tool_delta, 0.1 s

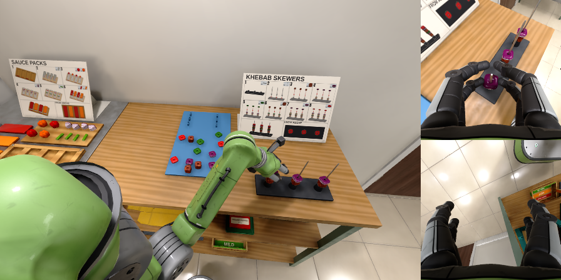R 545 740 6, 0 100 0, -88 0 48, 126, tips 18 -74 147, 18 74 147, -18 74 147, -18 -74 147. L 230 516 369, 63 71 31, 44 0 -90, 5, tips 18 11 145, 18 -10 144, -18 -20 146, -18 21 146. Base. Head 29 46. Camera 1499, 0 72 70, 100 0 0

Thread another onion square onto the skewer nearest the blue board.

R500500500500500500500i500500500m500500500 L483499516500500500499t500500500i500500500m500509497r500490497 B500500500 E499500
